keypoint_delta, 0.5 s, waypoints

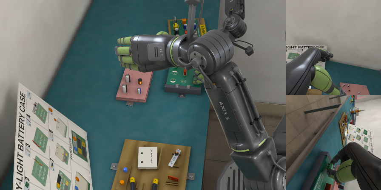R 138 977 1043, -64 76 10, -18 -2 -98, 4, tips 15 33 124, 16 60 126, 7 45 63, -10 44 56, -22 42 51. L -20 560 726, -6 55 83, 100 -1 8, 96, tips 15 12 123, 21 -106 124, 4 -106 125, -13 -107 122, -28 -104 102. Base. Camera 1022, -4 71 70, 100 5 0

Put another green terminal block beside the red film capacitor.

R500503500499501496500501505t501500500i500499500m500500500r500500500l500500500 L500500500500500500500500500 B500500500
